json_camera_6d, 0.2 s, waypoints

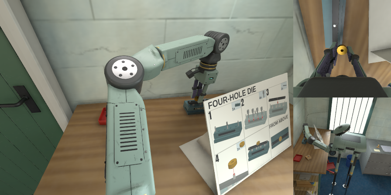R 246 -3 606, 0 80 60, 20 58 -79, 28. Base. Camera 1352, 0 -81 -59
{"arm": {"position": [0.246, -0.003, 0.606], "rotation": [0.979, -0.122, 0.163, 0.203, 0.583, -0.786], "gripper": 0.028}, "base": [0.000, 0.000, 0.000]}

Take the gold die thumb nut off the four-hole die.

{"arm": {"position": [0.206, 0.022, 0.596], "rotation": [0.993, -0.070, 0.094, 0.117, 0.585, -0.803], "gripper": 0.000}, "base": [0.000, 0.000, 0.000]}
